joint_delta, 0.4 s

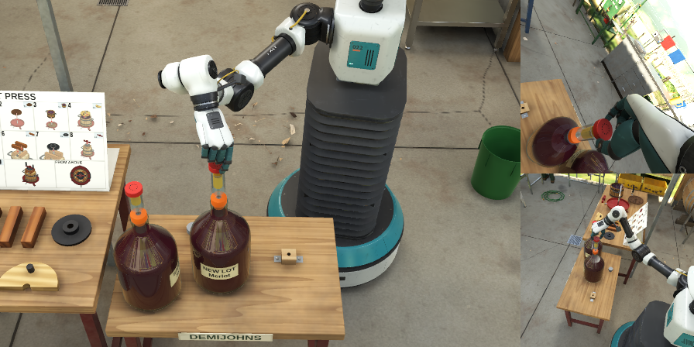R joints 81 31 62 -137 105 133, 647 -327 456, 11 -11 -99, 77 64 1, 22, tips 15 21 125, 15 73 126, 7 44 64, -10 43 57, -21 41 52. Torso joints 203. Base. Camera 1652 -68 1483, -69 -11 -72, -17 98 2

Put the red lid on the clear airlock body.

R491500506503497502485t501507499i501492499m500500500r500500500l500500500 B500500500
